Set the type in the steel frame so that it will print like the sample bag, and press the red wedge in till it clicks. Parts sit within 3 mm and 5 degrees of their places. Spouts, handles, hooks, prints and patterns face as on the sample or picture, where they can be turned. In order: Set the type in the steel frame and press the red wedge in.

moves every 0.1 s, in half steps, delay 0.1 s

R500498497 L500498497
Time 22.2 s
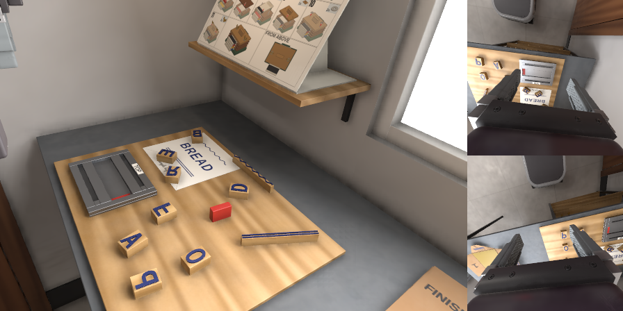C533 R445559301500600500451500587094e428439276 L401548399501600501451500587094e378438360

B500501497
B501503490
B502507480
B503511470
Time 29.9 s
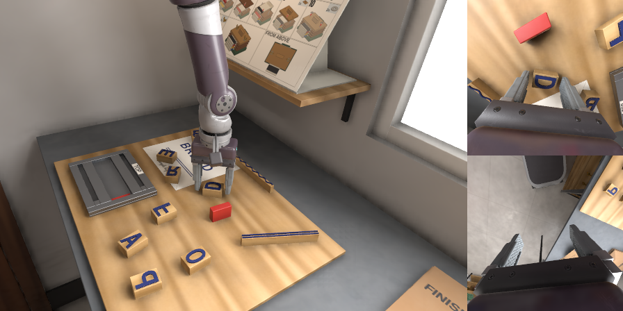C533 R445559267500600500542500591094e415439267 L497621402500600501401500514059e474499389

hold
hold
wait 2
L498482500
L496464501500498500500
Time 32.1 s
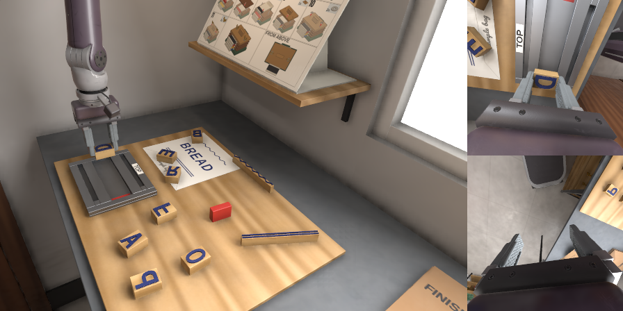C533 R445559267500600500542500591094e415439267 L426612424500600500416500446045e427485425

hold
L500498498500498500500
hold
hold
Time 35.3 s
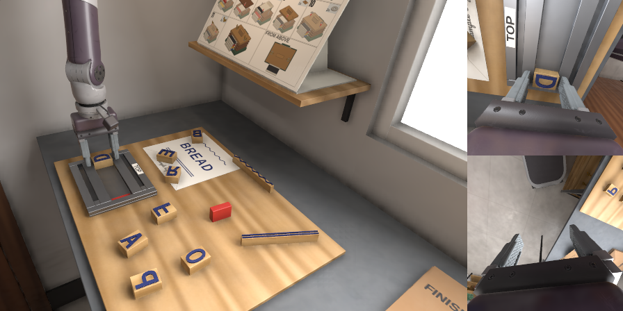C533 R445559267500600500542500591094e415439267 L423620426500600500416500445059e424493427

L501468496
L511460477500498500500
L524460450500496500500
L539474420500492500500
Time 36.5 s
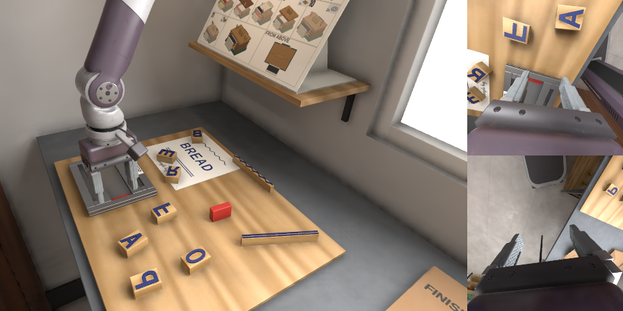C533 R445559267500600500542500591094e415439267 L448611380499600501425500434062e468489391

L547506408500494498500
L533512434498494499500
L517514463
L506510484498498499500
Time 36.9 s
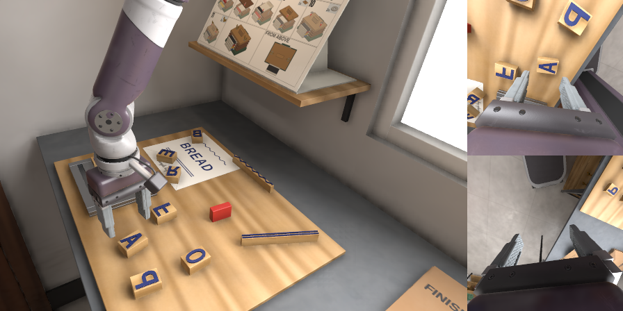C533 R445559267500600500542500591094e415439267 L458613360499600502428501430062e478489363

hold
hold
hold
L504508499500496500500
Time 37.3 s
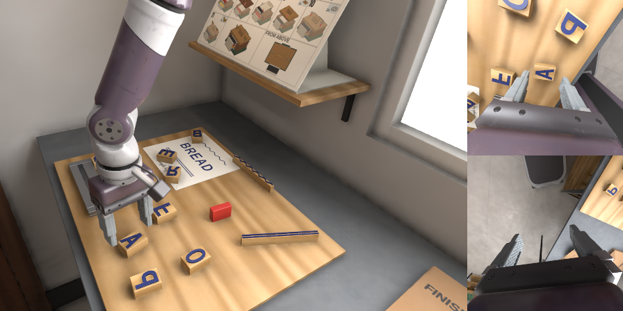C533 R445559267500600500542500591094e415439267 L459614358500600500429500430062e479491360

L506518499500494500500
L504522499500496500500
L500524498
L498522499
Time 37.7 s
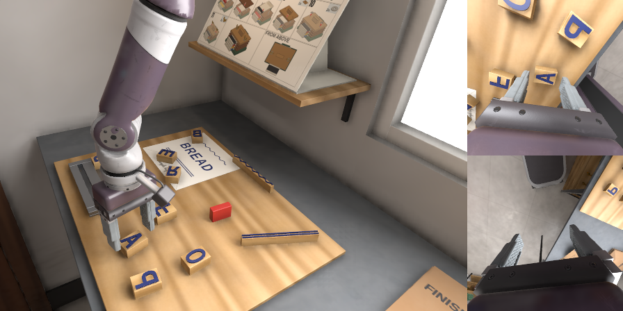C533 R445559267500600500542500591094e415439267 L460618358500600500431500428062e479494360

L498518499
hold
hold
L498498500
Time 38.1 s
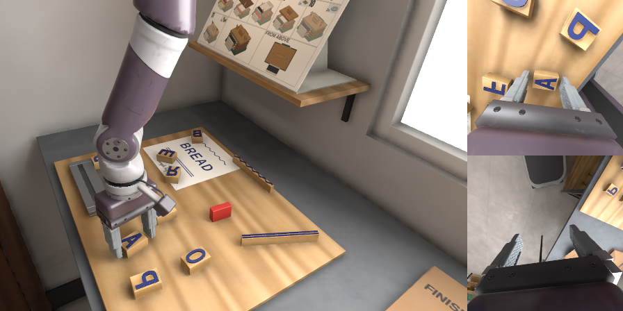C533 R445559267500600500542500591094e415439267 L460622358500600500431500428062e479498360

L498498500500498500471
hold
L498498499
hold
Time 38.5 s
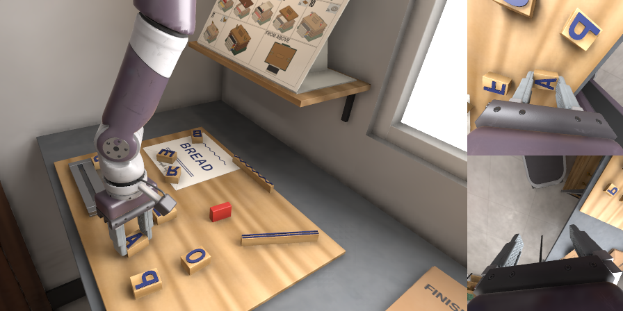C533 R445559267500600500542500591094e415439267 L460622358499600500432500427045e479498360

hold
hold
L498484499
L496468501
L492450510500502500500
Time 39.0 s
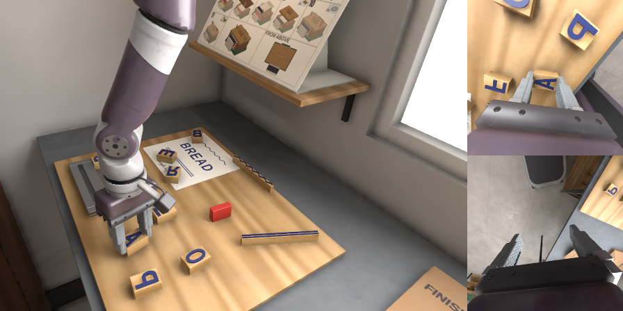C533 R445559267500600500542500591094e415439267 L460620358500600500432500427045e479497360

L486438524
L469450555500506500500
Re498500500 L453472584500510500500e468482624
L445488601500512500500
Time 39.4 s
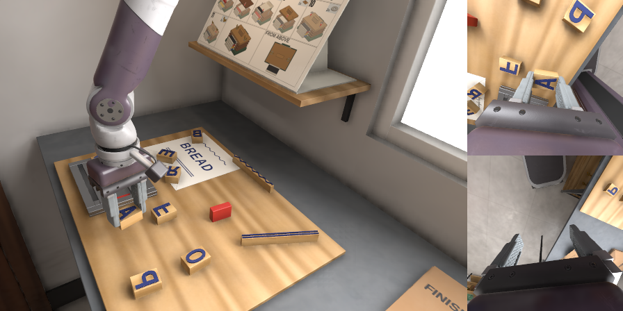C533 R445559267500600500542500591094e415439267 L456609367500600500429500430045e476486369

L440496606502512500500
L441498608502512500500
L441500608502512500500
L441500608502512501500
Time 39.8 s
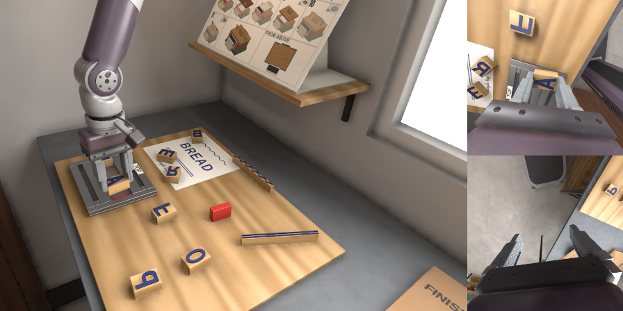C533 R445559268500600500542500591094e414439267 L444608390501600499423500436045e460485401

L441500608502512501500
L445504601502512501500
L452512587500510502500
L467520558500506502500
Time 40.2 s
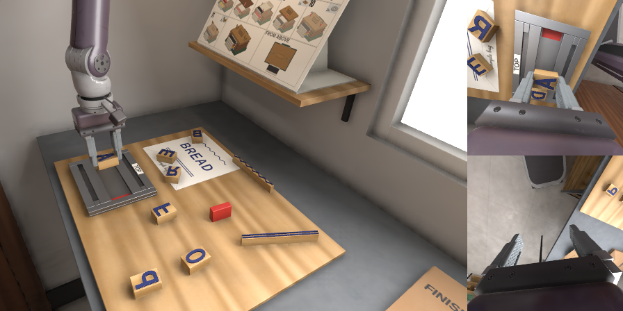C533 R445559267500600500542500591094e414439267 L432609412500600500418500443045e437483419

L483522531502504500500
L495514512502502500500
hold
hold
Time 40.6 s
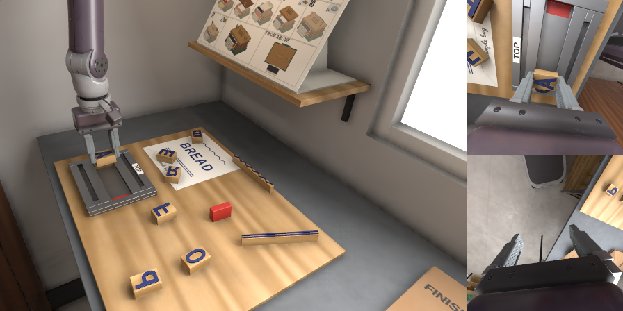C533 R445559267500600500542500591094e414439267 L429613419500600500416500445045e430487423

hold
L498508499
L498518499500502500500
L500520498
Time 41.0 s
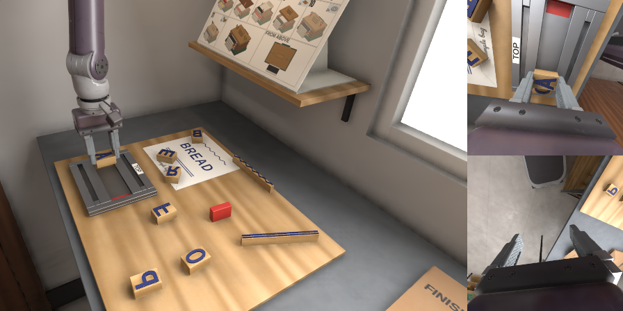C533 R445559267500600500542500591094e414439267 L428614418500600500416500445045e430487423

L500516498
L500512498
L498510499
L498506499
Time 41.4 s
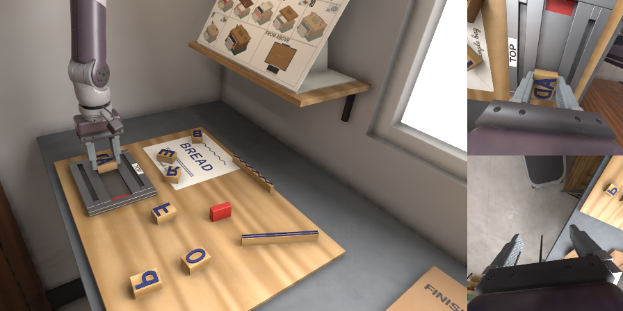C533 R445559267500600500542500591094e414439267 L429618418500600500416500446045e431491424

hold
hold
L498502500
L498506500
L498504500
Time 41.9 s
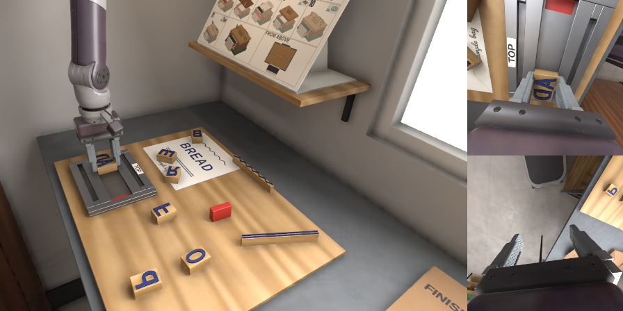C533 R445559267500600500542500591094e414439267 L428619419500600500416500446045e430493424

L496502501
L497500503
L498498500500500500514
hold
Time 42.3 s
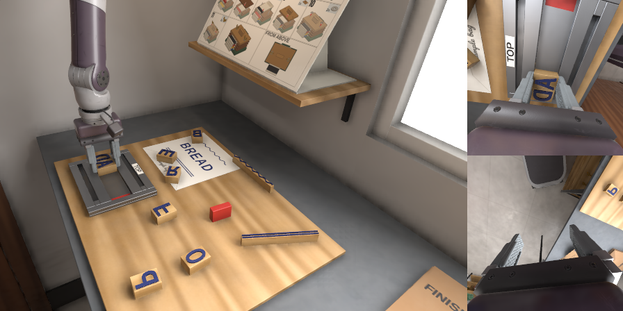C533 R445559267500600500542500591094e414439267 L428620419500600500416500446045e430494424

hold
hold
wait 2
L498482499
L504466501500504500500
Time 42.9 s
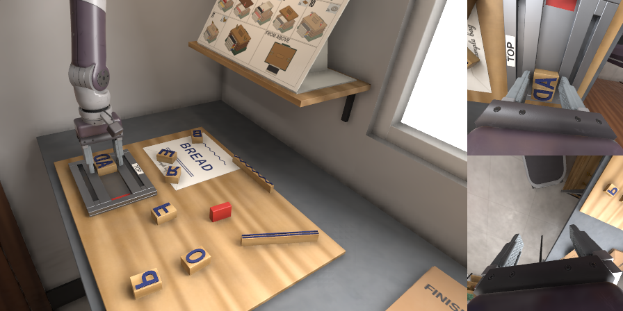C533 R445559267500600500542500591094e414439267 L428620419500600500416500446059e430494424

L528458513500522500500
L559462528500544500503
L589476541500562500500
L611492554500572500500
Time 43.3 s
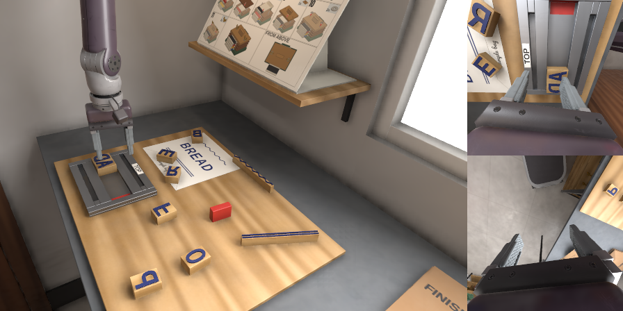C533 R445559267500600500542500591094e414439267 L437612423500600501406500466062e434486422

L613500556500570500500
L604504550500562500500
L575510535500548498500
L542512520500536498500
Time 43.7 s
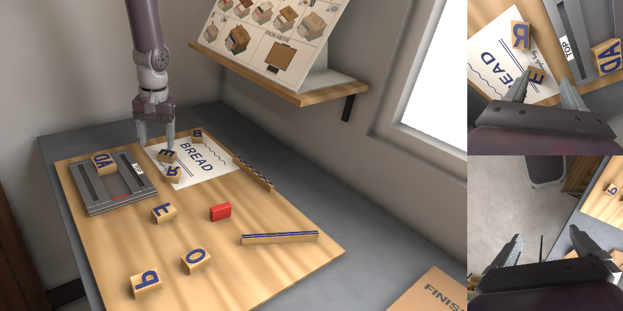C533 R445559267500600500542500591094e414439267 L460612434499600500401499514062e447488417

L517508508501520498500
hold
hold
hold
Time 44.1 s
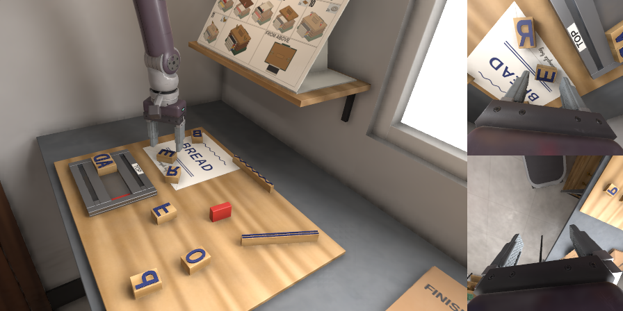C533 R445559267500600500542500591094e414439267 L464614436500600500404500527062e450492416

L498508500500500500500
L497516503
L497522503500502500500
L496524501
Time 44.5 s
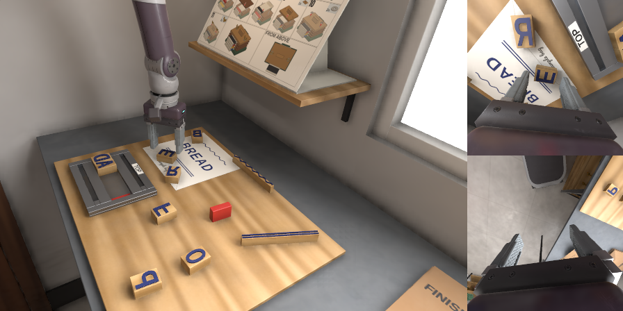C533 R445559267500600500542500591094e414439267 L464617437500600500404500527062e450494416

L498522500
L498516500
L498508499
hold
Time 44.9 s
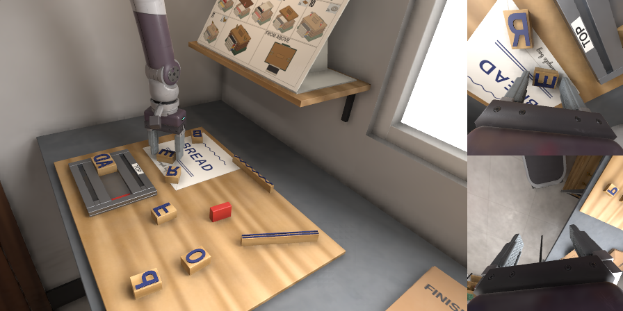C533 R445559267500600500542500591094e414439267 L464621437500600500404500528062e450499417

hold
L500498498500500500471
hold
hold
hold
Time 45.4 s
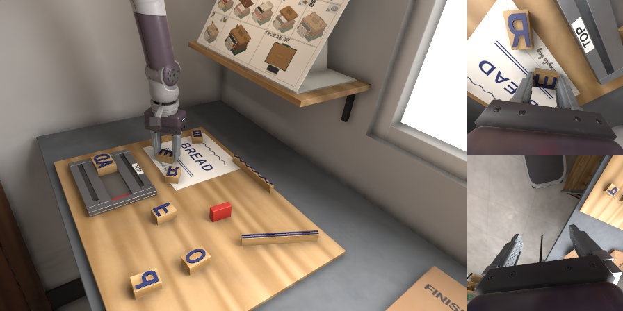C533 R445559267500600500542500591094e414439267 L464621437500600500404500528045e450499417

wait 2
L498482500
L496464499
L490452494500506500500
L484448487500518500500
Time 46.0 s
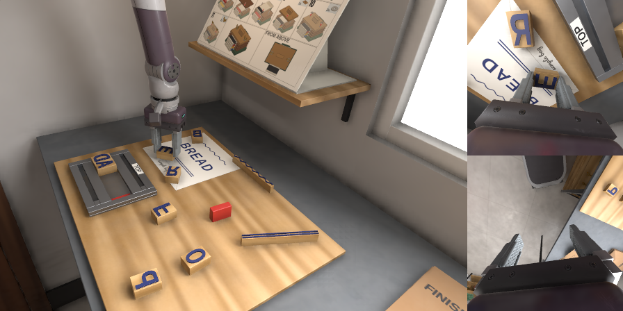C533 R445559267500600500542500591094e414439267 L464618437500600501404500528045e450495416

L476458479498550500500
L466472473498580500500
L459484467498594499500
L453492460500596498500
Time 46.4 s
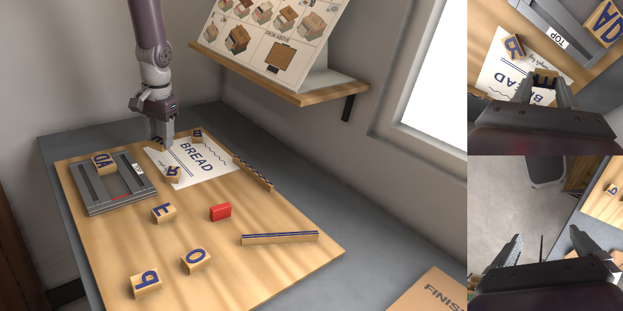C533 R445559267500600500542500591094e414439267 L459609433500600500419500559045e448486416

L452496459500598500500
Re500498502 L453496460500598500500e480494495
Re502500501 L453498460498598500500e468498481
Re504500501 L453498460498596499500e456502466
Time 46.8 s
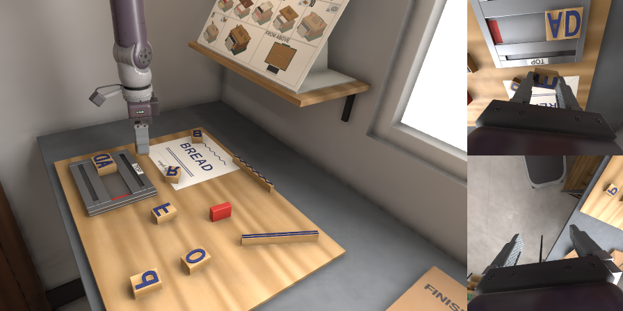C533 R445559267500600500542500591094e414439267 L449609425500600501479500598045e444483416

Re504500501 L450498459498594499500e449502453
Re504500501 L448500458498592499500e448506451
L450506459498594500500e463508476
L461512467498592499500e479512497
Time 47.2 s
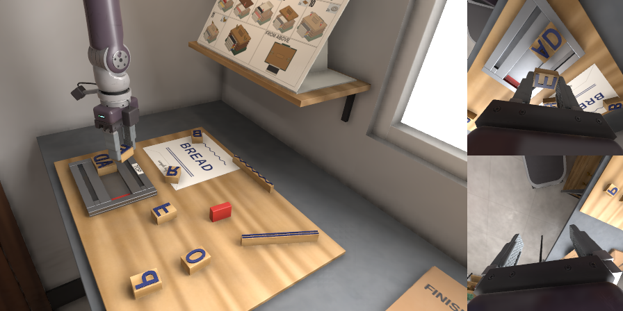C533 R445559267500600500542500591094e415439267 L439609417500600500547500588045e434483408

L475518475498566500500e491516506
L486520485500534500500e498518509
L492512494502514500500e501512506
Le500504502
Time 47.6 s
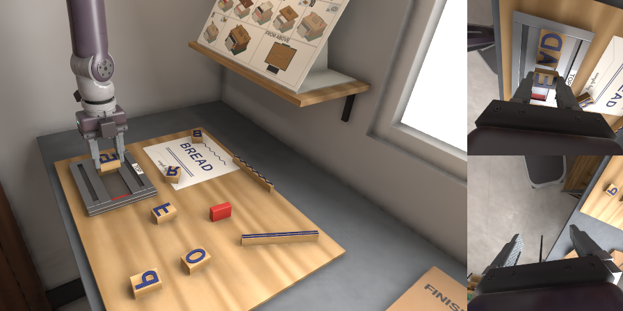C533 R445559268500600500542500591094e416439267 L433613412500600499583500555045e431486408

hold
hold
L500506498
L500516498
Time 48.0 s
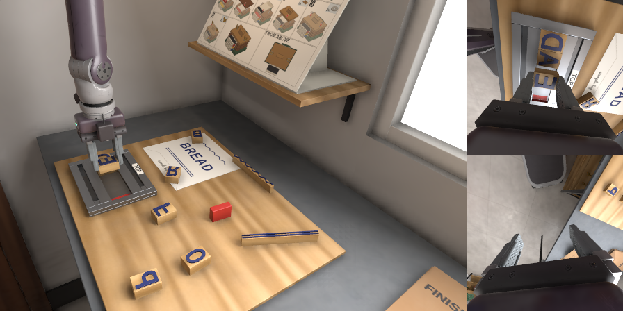C533 R445559267500600500542500591094e415439267 L433613411500600500584500554045e431487409

L500518498
L500516498
L500514498500500500500
L498510499
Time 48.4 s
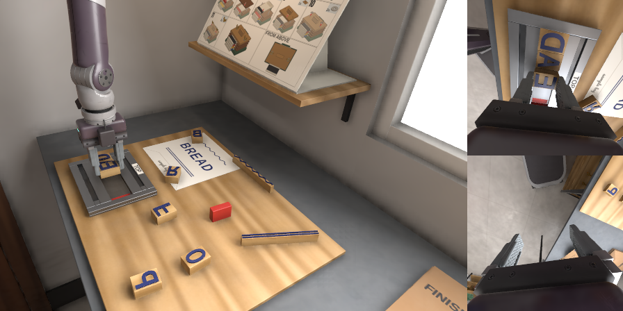C533 R445559267500600500542500591094e415439267 L433617411500600500584500554045e432490409

L498504499
hold
hold
L498504499
L498506499
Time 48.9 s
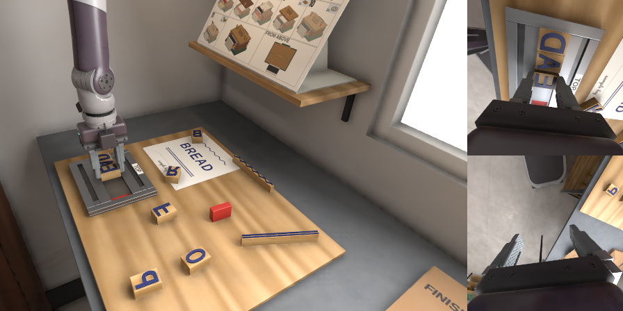C533 R445559267500600500542500591094e415439267 L433619411500600500584500554045e432492409

L496504501
L497502503
L496500501
L496498501500500500514
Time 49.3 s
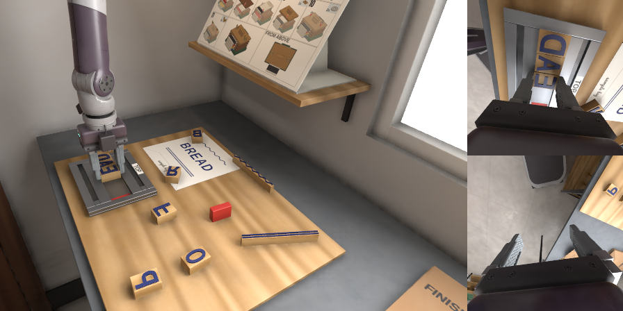C533 R445559267500600500542500591094e415439267 L433620412500600500584500554045e432493410

hold
hold
hold
hold
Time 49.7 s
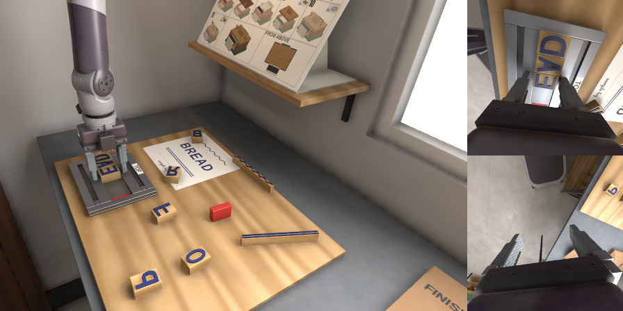C533 R445559267500600500542500591094e415439267 L432620412500600499584500554059e431493410

hold
hold
hold
L500482498
L504466499500496500500
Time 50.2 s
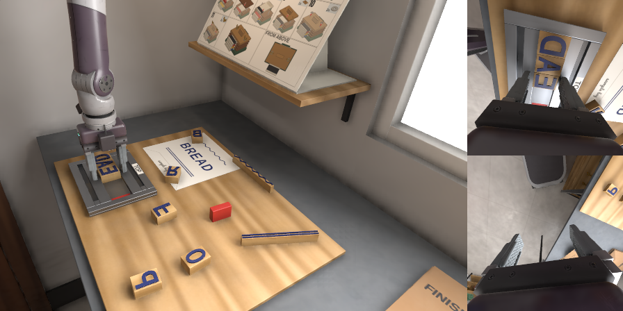C533 R445559267500600500542500591094e415439267 L432620412500600500584500554059e431493410

Re498500500 L529458501500476500500e526462496
Re498502500 L559460506500452500503e552464493
L591476510500432502500e572480484
L612492511500422502500
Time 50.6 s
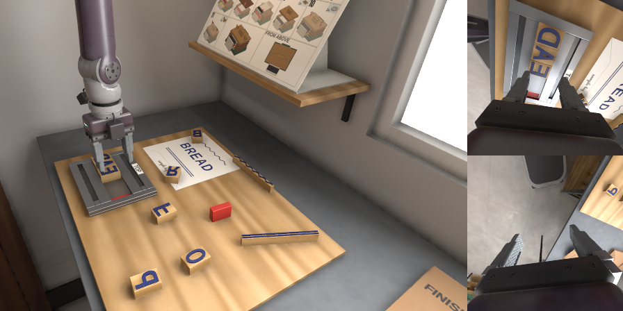C533 R445559267500600500542500591094e415439267 L439612413500600500573500568060e437486408

L620500511500422500500
L615504512500428500500
L585510509500442500500
L549514504502458500500
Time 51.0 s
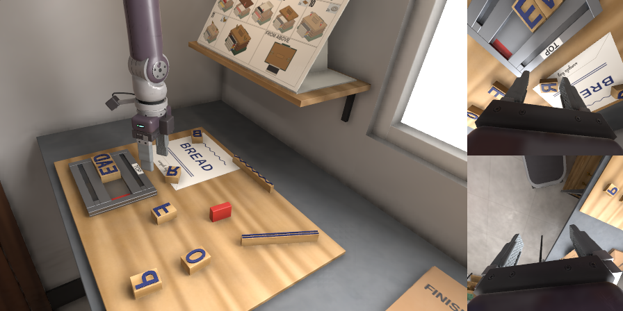C533 R445559267500600500542500591094e415439267 L464612415500600500526501597062e454487404

L521510503501476498500
L504502501
hold
hold
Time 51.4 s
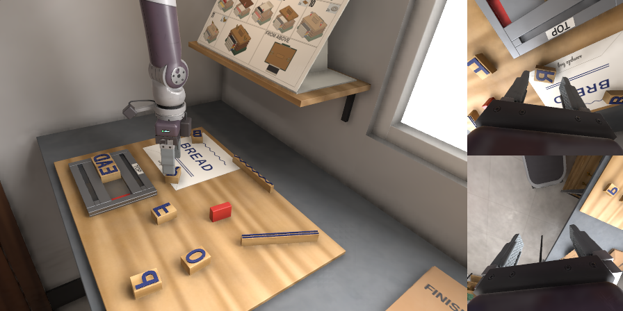C533 R445559267500600500542500591094e415439267 L470614416500600500506500600062e457490403

L500506498500500500500
L501516498500498500500
L501522498
L500524500
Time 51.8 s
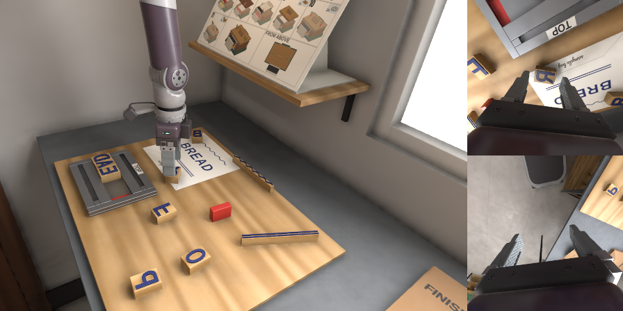C533 R445559267500600500542500591094e415439267 L471616416500600500505500600062e458492403

L498522499
L498516499
L498508499
hold
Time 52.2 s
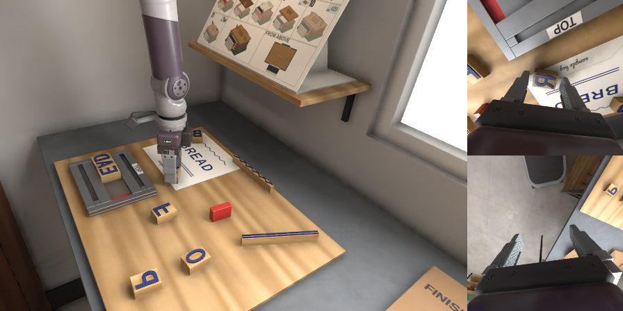C533 R445559267500600500542500591094e415439267 L471621416500600500505500600062e458496403

hold
L498496500500500500471
hold
hold
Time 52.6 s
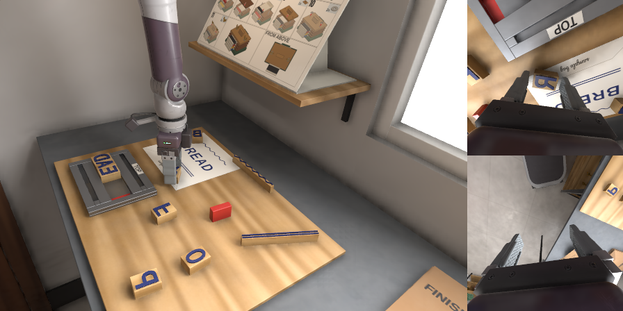C533 R445559267500600500542500591094e415439267 L471621416500600500505500600060e458497403

hold
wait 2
L500484498
L498466499
L491452496500496500500
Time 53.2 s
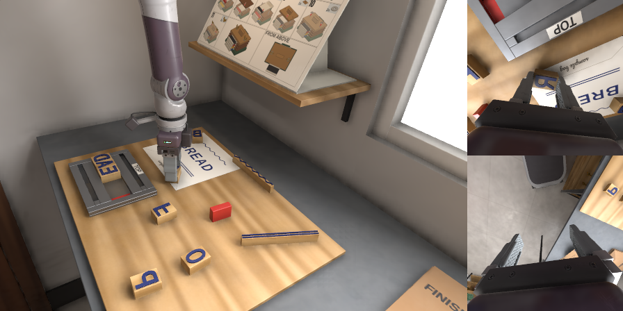C533 R445559267500600500542500591094e415439267 L471620416500600500505500600045e458496403

L482446494500488500500
L473458490500458500500
L466472488500424500500
L457484486500408500500
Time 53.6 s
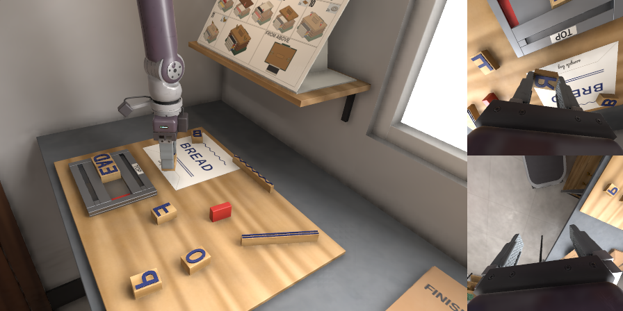C533 R445559267500600500542500591094e415439267 L468611415501600500491500600045e456486403

L450490484500406500500
L448494482500406502500
L446496483500406502500
L446498481500408500500e468498502
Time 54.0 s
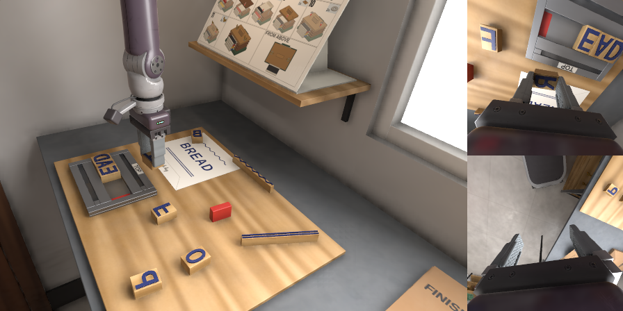C533 R445559267500600500542500591094e415439267 L459608412500600501428500570045e452482404

L445498479500408500500e469498508
L445500479500408500500e470500514
L443504479500408500500e469504514
L450506482500406500500e473510515
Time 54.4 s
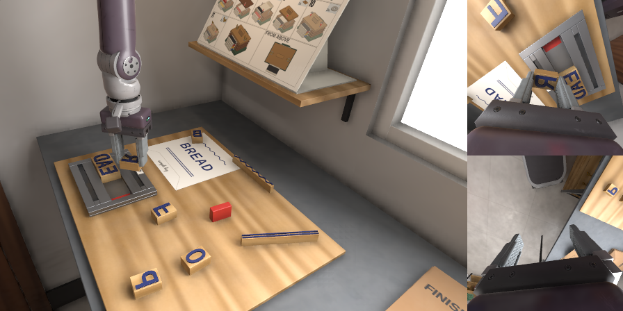C533 R445559267500600500542500591094e415439267 L447608408500600500400500508045e445482405

L459510484500410500500
L473516490500438502500
L484518494500468502500
L493510496
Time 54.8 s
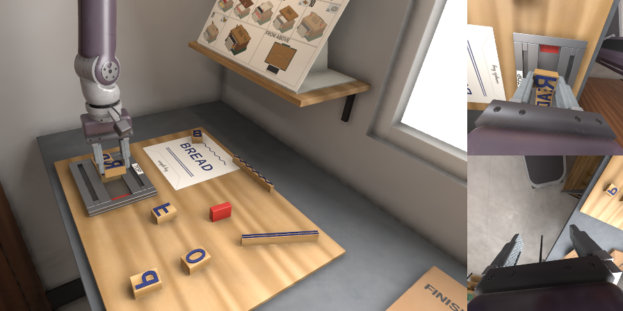C533 R445559267500600500542500591094e416439267 L438611405500600500413500450045e440485408

hold
L498498499
hold
L498500499
L498508500
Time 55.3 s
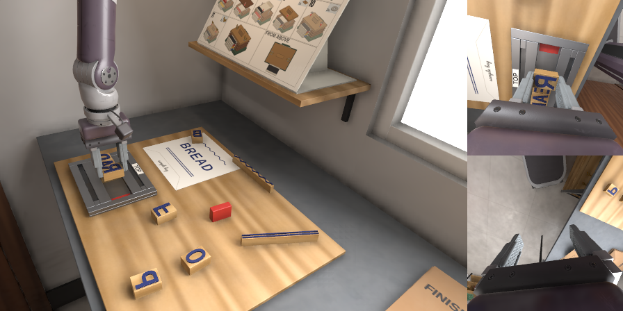C533 R445559267500600500542500591094e416439267 L437613405500600500416500446045e440486408

L498518500500500498500
L498520500
L498516500
L498512500
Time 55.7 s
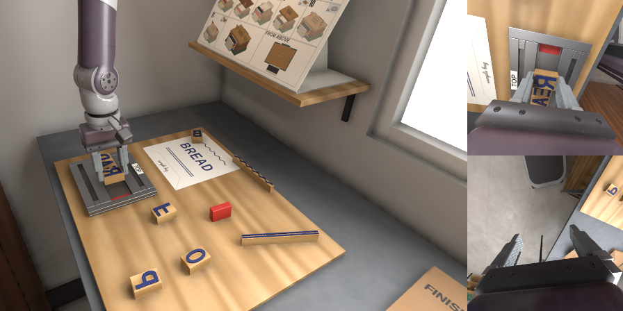C533 R445559267500600500542500591094e416439267 L437616405500600500416500446045e440490409

L500510498
L500506498
hold
hold
